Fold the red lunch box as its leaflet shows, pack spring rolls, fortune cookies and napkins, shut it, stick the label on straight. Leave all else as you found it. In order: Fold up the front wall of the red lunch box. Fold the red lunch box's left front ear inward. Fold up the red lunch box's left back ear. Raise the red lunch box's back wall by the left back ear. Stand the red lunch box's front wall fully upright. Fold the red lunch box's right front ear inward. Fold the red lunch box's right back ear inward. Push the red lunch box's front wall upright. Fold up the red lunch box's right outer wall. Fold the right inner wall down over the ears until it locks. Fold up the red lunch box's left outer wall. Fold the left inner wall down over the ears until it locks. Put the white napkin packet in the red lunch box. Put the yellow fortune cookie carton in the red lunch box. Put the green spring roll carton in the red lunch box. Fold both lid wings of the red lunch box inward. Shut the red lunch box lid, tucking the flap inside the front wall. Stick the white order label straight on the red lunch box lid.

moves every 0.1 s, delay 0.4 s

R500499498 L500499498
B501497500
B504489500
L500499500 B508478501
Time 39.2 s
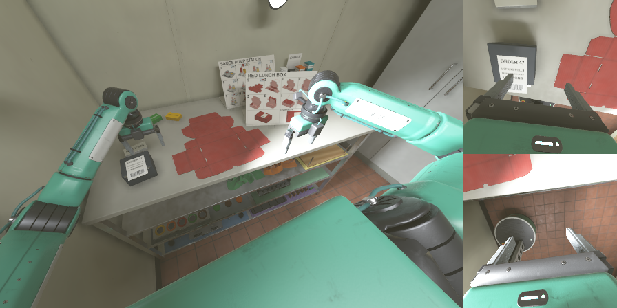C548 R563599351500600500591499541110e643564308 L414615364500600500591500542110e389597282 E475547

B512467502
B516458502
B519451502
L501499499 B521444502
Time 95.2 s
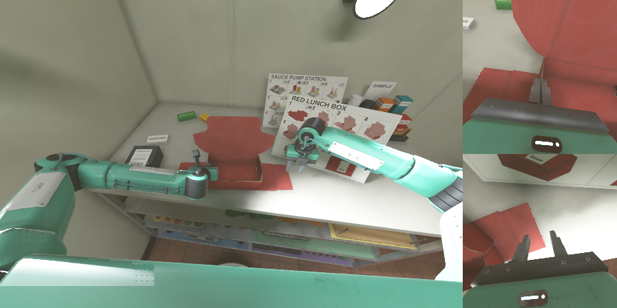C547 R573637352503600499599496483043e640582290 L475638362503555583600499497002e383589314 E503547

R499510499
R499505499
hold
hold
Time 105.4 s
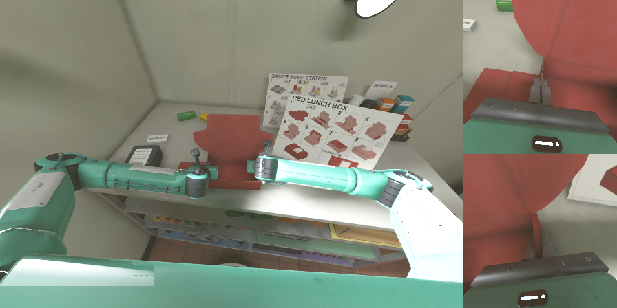C548 R534643364505575565600498495009e620597303 L475637362502555584600499498002e383589313 E503547

R499515497504500497500
R499520496504500497500e494506500
R499521496e495506500
R499520496505501498500e495509499
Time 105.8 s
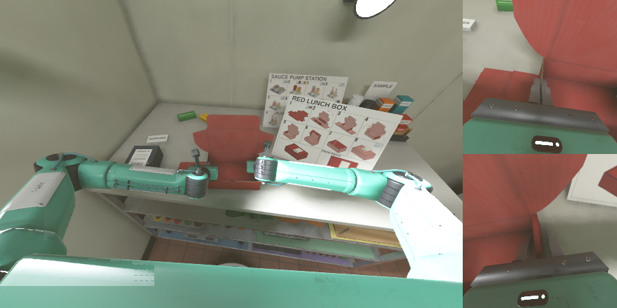C548 R534643364505574567600498494034e620597303 L475638362502555584600499498002e383589314 E503547

R499515497
R499509497
R499501497
R499495497
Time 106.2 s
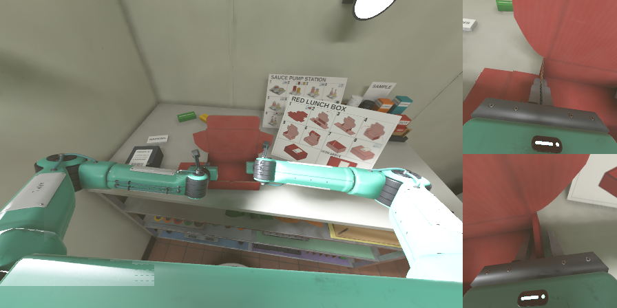C547 R534644365506575566600496495034e619596305 L474638363502555584600499498002e383589314 E503547

R499490499
R500486500
R500488500
hold
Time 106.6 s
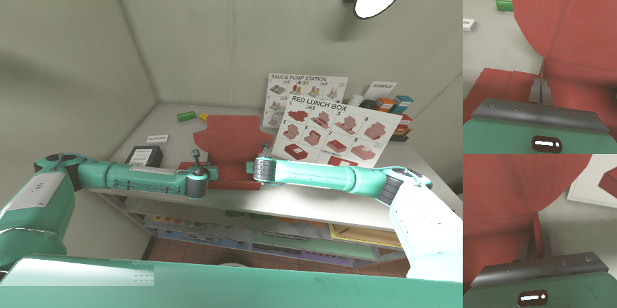C548 R534643363507574566600495495034e619595304 L475638362503555584600499497002e383589313 E503547

hold
hold
hold
hold
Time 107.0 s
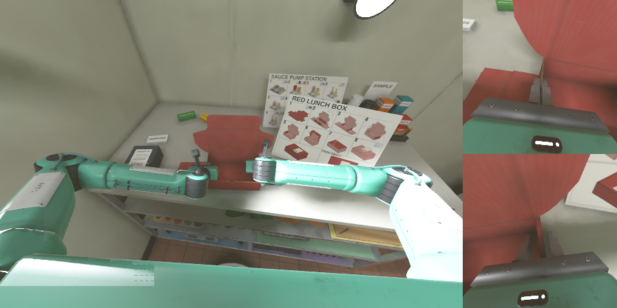C548 R533639363508571570600495494034e619594305 L475638362503555584600499497002e383589313 E503547

R501499498
hold
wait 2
R500499499500500500474 L500502499501500500540
hold
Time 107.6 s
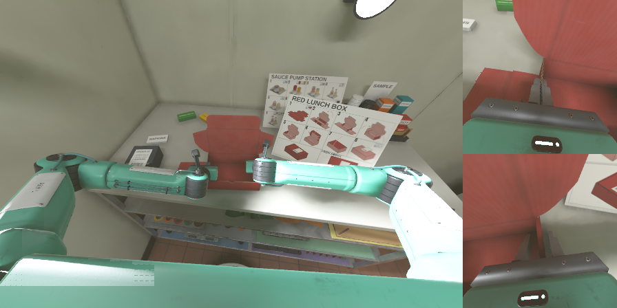C548 R534639363508571570600495494034e619594305 L475638362503555584600499497002e383589313 E503547

hold
hold
hold
R500500499500501499497
R500502500 L500499499
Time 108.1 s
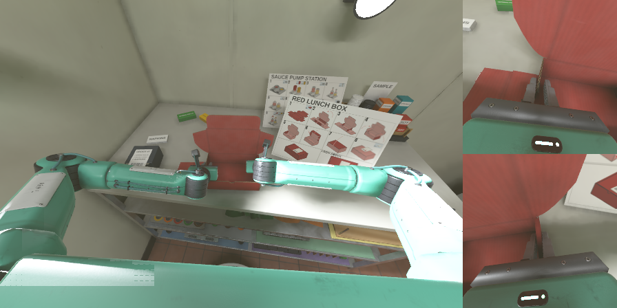C548 R534638363508571570600495494010e619594304 L475638362503555584600499497038e382589313 E503547

R500506500 L500490499
R500509500 L499482500499500500500
R500513500 L496479501494502502500
R500516500 L490482501488505503500e486472499
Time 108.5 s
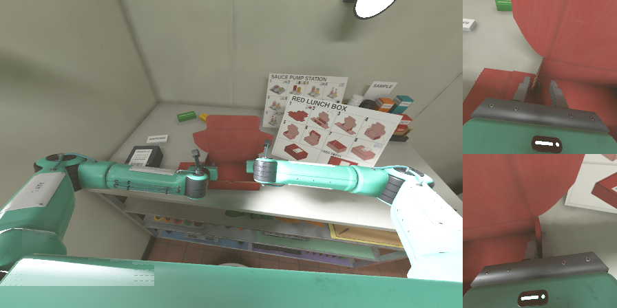C548 R534638363507571570600496494009e619594304 L475638362503555584600500497042e382589313 E503547

R500517500 L483489501480509505500
R500517500499502498500 L478495501473512507500
L476497500470513507500
R501517501 L476495500470513507500
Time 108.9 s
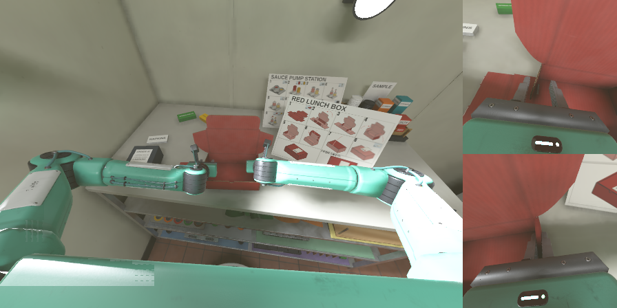C547 R533639364507571570600496494009e619594305 L474632363503558582600501496042e381586314 E503547

R505517504 L475495499470512507500
R509517508 L474495498470510507500
R512517511 L472498498471504506500e504486505
R513517512 L472502499475495505500
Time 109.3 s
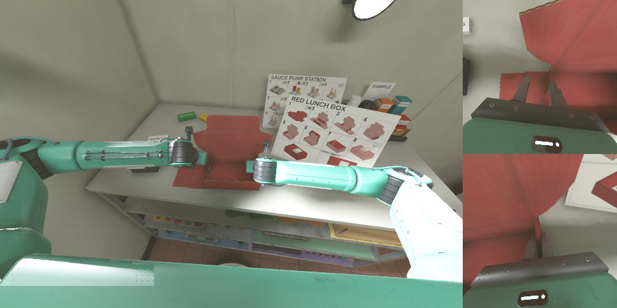C547 R534639364507570571600496494009e619595305 L465629363507583555597506478042e372571312 E503547

R511517508 L476507500485483503500
L483510500495477502500
L489509500499480501500
L494506500500487501500
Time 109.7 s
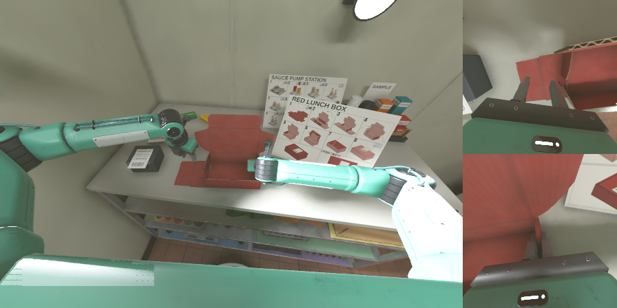C547 R535639366507570571600496494009e621594305 L454627363503599514593502464042e372563312 E503547

L498503501500494501500
L501501501
hold
hold
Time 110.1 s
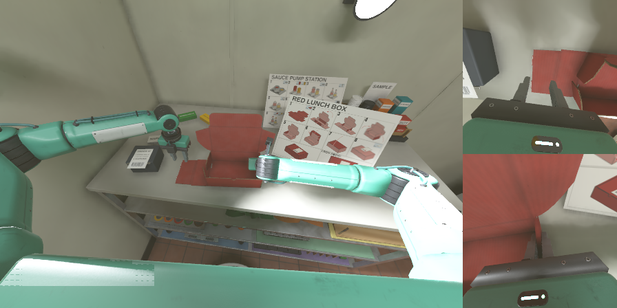C547 R536638367507570571600497494009e622593305 L445630362499600500600501490042e370563310 E503547

hold
hold
L502500502
L503500502
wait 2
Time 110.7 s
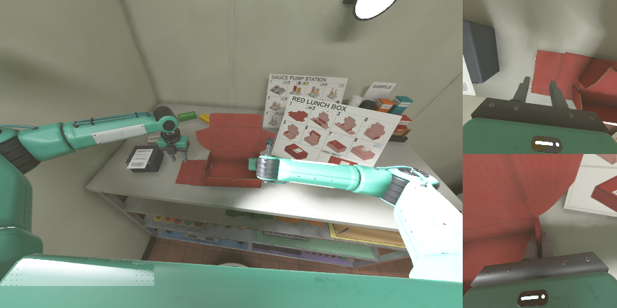C547 R536639367506570571600497494009e622594305 L444631362499600500600501495042e370564310 E503547

R504516500 L509504494499500498500
R501515498 L518510486499500496500
R501515497 L527515478498500494500e502509501
R501515497 L532518473498500493500e506510504
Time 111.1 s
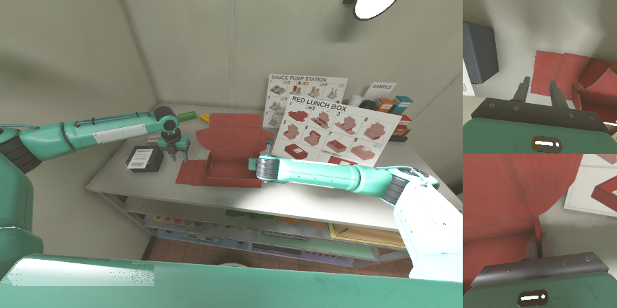C547 R536639367506570571600497494009e622594305 L445631363499600500600501495042e371564310 E503547

L535517480497500494500
L537515491496500496500
L538512500495500498500
L537508501494500500500
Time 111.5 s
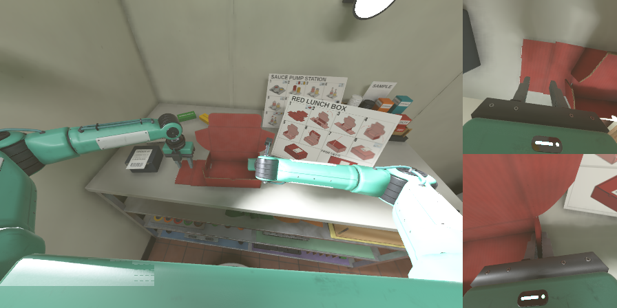C547 R535639366507570571600497494009e621594304 L453636355506600498600494495042e370566310 E503547

L534504495495500500500
L530501487496500500500e522503514
L522500483e515501509
L513500487499500500500e509501505
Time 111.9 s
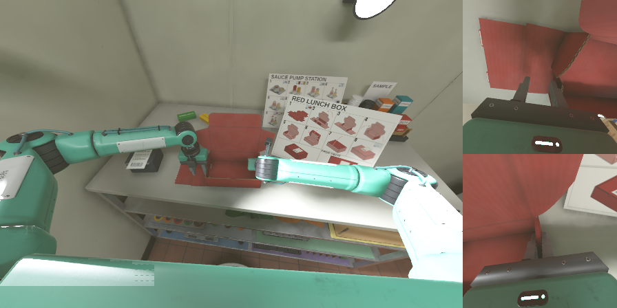C547 R535638367507570571600497494009e621594304 L469642352510599492599489496042e379572316 E503547

L499500499
L487499511
L475496515503500499500
L467493513506500499500
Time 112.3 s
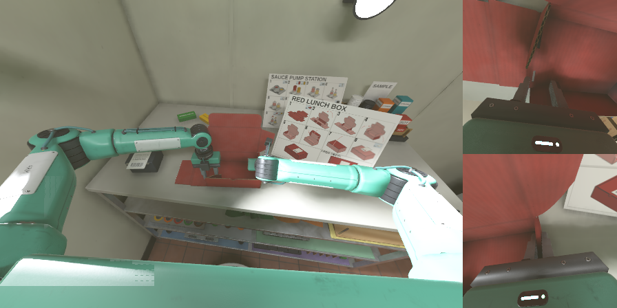C547 R535639366507570571600497494009e620594304 L480643346510599487599490497042e388574322 E503547

L464489505508500500500
L462488500508500501500
L456493506506500504500e473488479
L451498514503500506500e480490483
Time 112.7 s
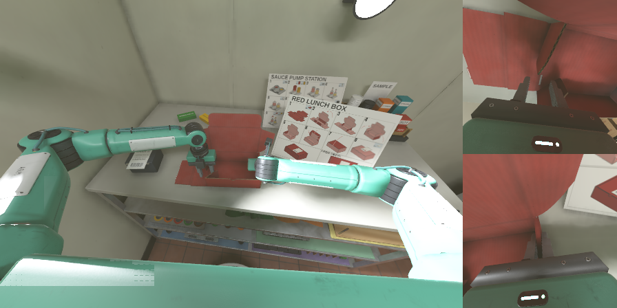C548 R535639366507570571600497494009e620594304 L473642350511599490599489496042e385573320 E503547

L449500519501500507500e485492486
L449502519500500508500e486493487
L454507517500500507500
L463512514501500505500
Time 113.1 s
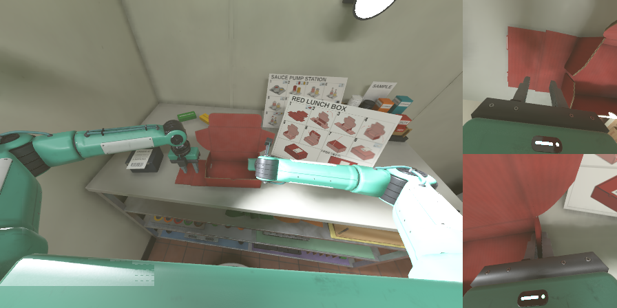C547 R536639367507570571600497494009e621594305 L455639353507600500600493495042e372569311 E503547

L477517508501500503500
L491519502
L498517500500500501500
L501512500
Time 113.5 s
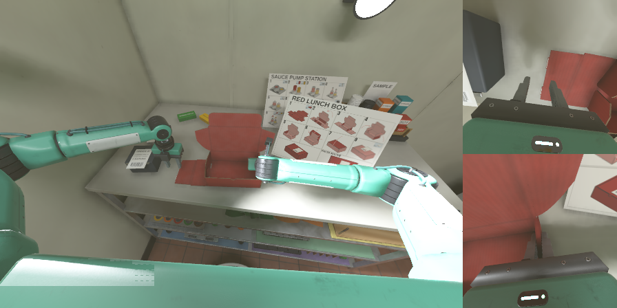C547 R536638367507570571600497494009e621593304 L434640361497600500600503495042e365566305 E503547

L501506500
hold
hold
L503503499
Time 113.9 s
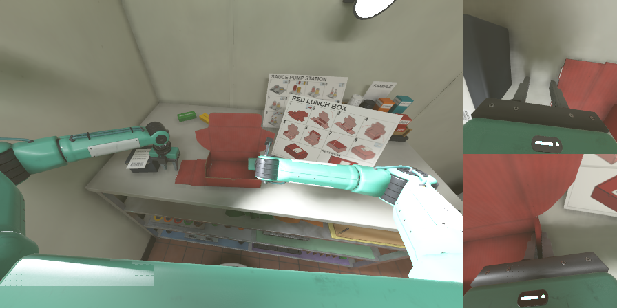C547 R536638367507570571600497494009e621594304 L430648362495600501600505495042e364568303 E503547

L506501499
L509501499
L511501499
L509501499
L508501499
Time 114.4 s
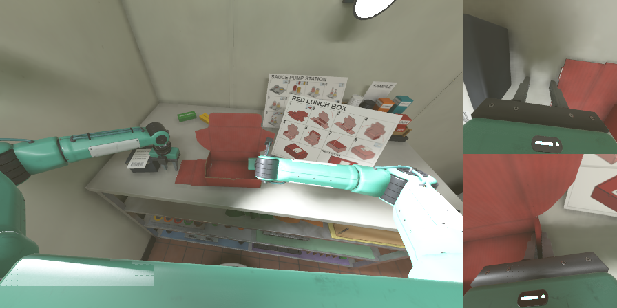C547 R536638367507570571600497494009e621594305 L430648363496600501600505495041e365569304 E503547

L508498499
L508496499
L509491499e502495503
L510487499e502493503
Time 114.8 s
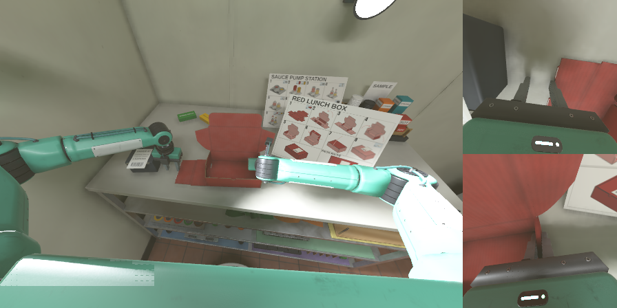C547 R536638367507570571600496494009e621593304 L432648362494600501600506496040e366569305 E503547

L512484499
L515482499
L520480499
L526479499
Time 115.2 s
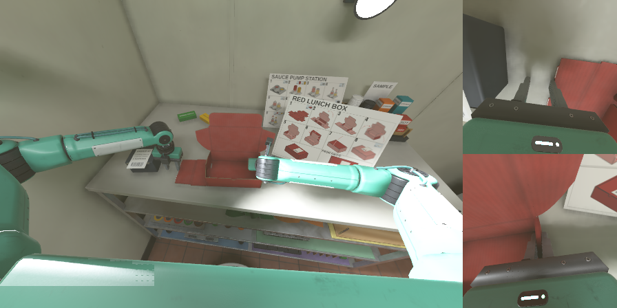C547 R536638367507570571600496494009e622593304 L433646362493600501600507496040e367568305 E503547

L533484499500500495500
L534492499499500492500
L534505498499500489500e508507507
L533514498500500487500
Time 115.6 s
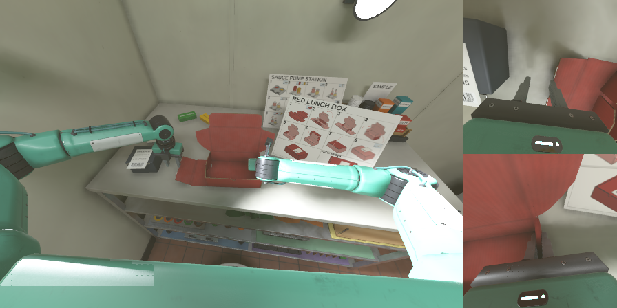C547 R536639367507570571600496494009e622594304 L436639362494600501600506496042e368566307 E503547

L526521498500500487500
L518525499500500490500
L511523500500500494500
L507517500
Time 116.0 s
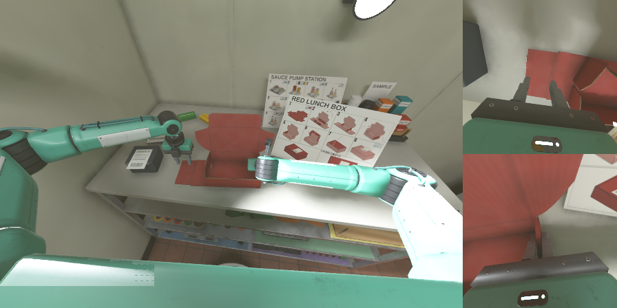C547 R535639367507570571600497494009e621594304 L450636361505600500600495496042e371567311 E503547

L505508499
L506506499
L509505499
L512504499
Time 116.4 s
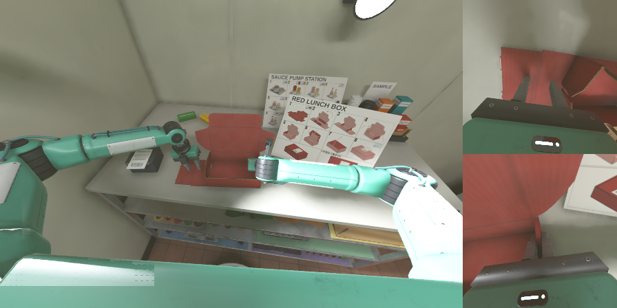C547 R536639366507570571600497494009e621594304 L459646361519598500598481495042e373574311 E503547

L515504498
L513503498499500497500
L510501499499500493500
L506499499500501489500
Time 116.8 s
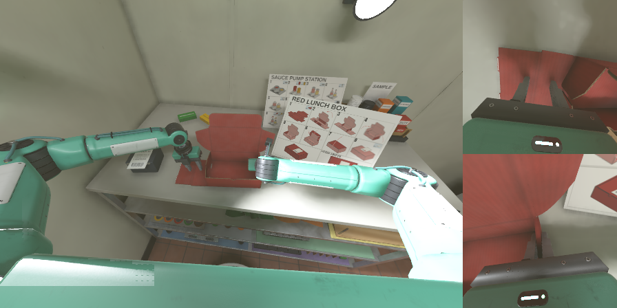C547 R536639367507570571600496494009e621594305 L460647362517598500598483496043e374574312 E503547

L504494499500501484500e484503485
L503490499499500480500
L502485500499500478500
L502481500499500476500
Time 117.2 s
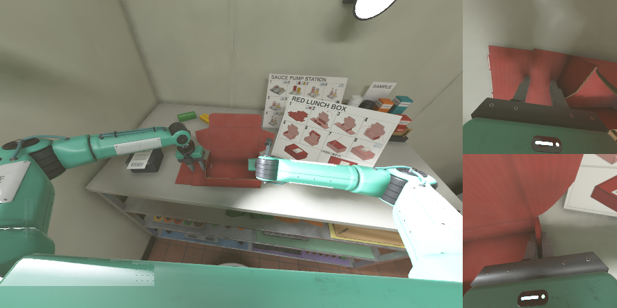C547 R536639367507570571600497494009e621594304 L463646361522598499598478496042e374575312 E503547

L505478500499499477500
L509477500499499480500
L516479500500500487500
L521483500501500496500
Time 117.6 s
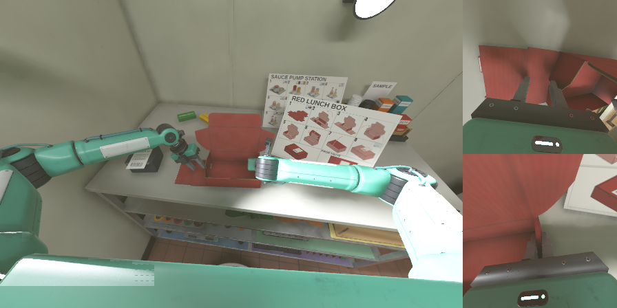C547 R535639366507570571600497494009e621594304 L464642360545589498589455495042e368577305 E503547

L523491500503499506500
L521498502506498514500e516485523
L516502503510497519500
L511503504513496520500
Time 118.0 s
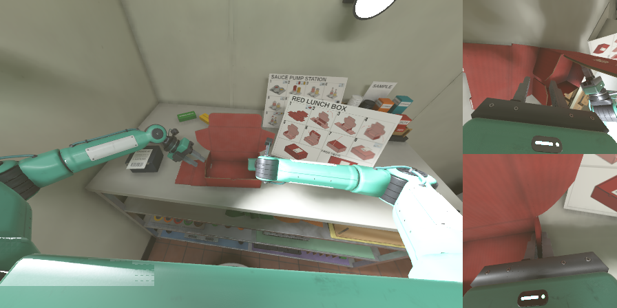C547 R536639367507570571600497494009e621594304 L468633361568573498573432497042e364580299 E503547

L507504505514495519500
L505504506515495519500
L504506507516495518500
L502507508517495516500
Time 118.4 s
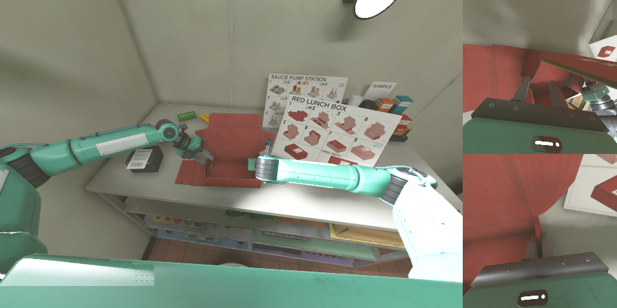C547 R535639367507570571600497494009e621594304 L477631361555584507584446493042e369575307 E503547

L500507509518495515500
L500508508518495515500
L500510508518496512500e522506513
L499511508518497509500
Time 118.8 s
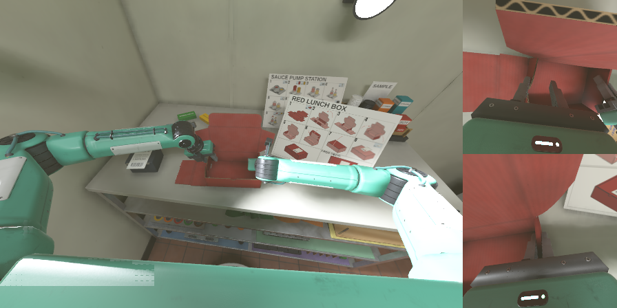C547 R535639367507570571600497494009e620594304 L479633364526591533597476491042e379571317 E503547

L498509507514498506500
L499506504509498504500
L499503502505499502500
hold
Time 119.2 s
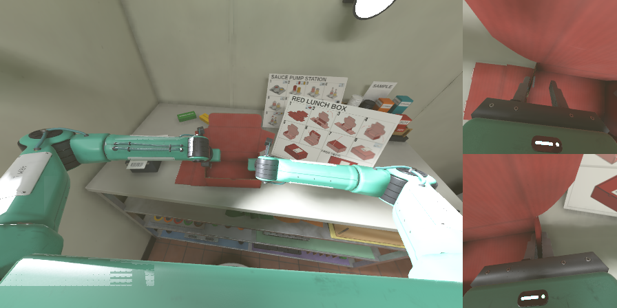C547 R535639366507570571600497494009e620594304 L479637367507583555600496494042e386573321 E503547

hold
hold
hold
hold
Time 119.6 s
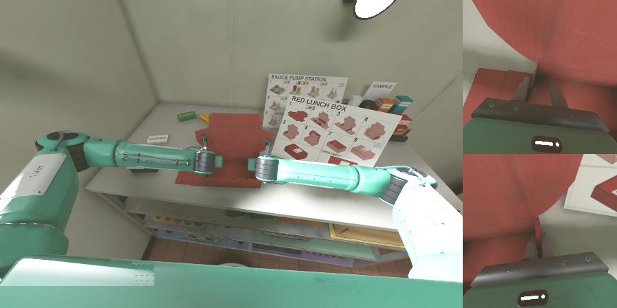C547 R535639366507570571600497494009e620594304 L479639369500574567600503496042e389576322 E503547

L499500500
L498500499
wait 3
L500490496
L500481492
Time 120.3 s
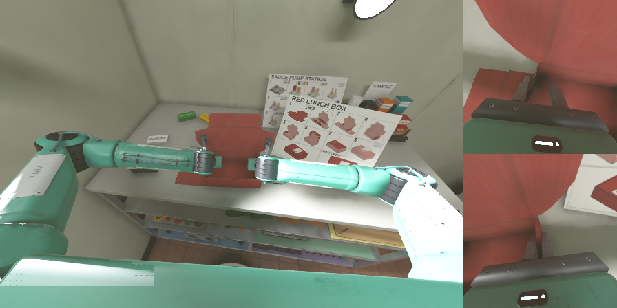C547 R535639366507570571600497494009e620594304 L478639369500574567600503496042e389576322 E503547

L497475488498501500500e494485499
L492475487494502501500e490480497
L479483488484505503500e479475490
L468493488473508504500
